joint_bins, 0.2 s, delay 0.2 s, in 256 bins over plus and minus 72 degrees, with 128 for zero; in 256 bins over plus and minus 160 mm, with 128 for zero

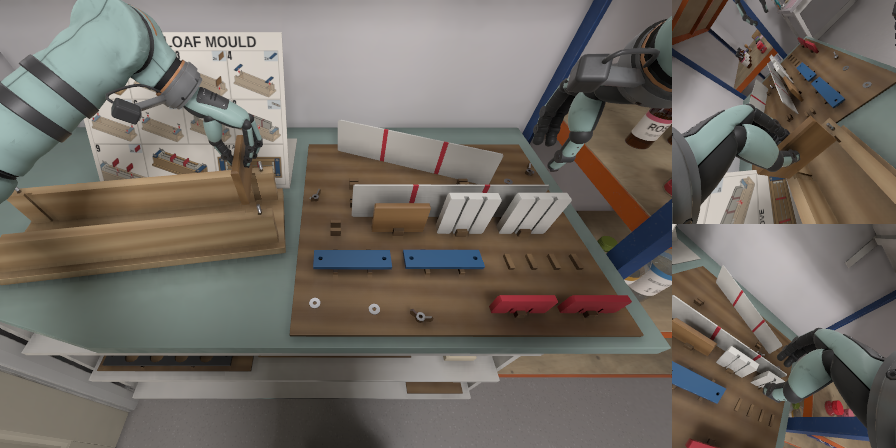R joints 101 89 -63 126 114 -104 104, 466 -256 251, 1 0 -100, 98 -18 1, 36, tips 12 15 104, 18 64 105, 3 64 105. L joints 78 54 -43 81 135 -97 -10, 560 154 162, -3 -1 -100, -15 99 -1, 7, tips 13 -27 104, 18 -47 106, 3 -48 105. Torso joints 210. Base. Head 0 40. Camera 164 0 468, 65 0 -76, 0 -100 0

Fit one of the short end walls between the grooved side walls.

128 128 128 128 128 128 128 115 128 128 128 128 128 128 128 128 128 127 128 128 128 127 129 127 0 128 128 128 128 128 128 128 128 128 128 128 128 128 128 128
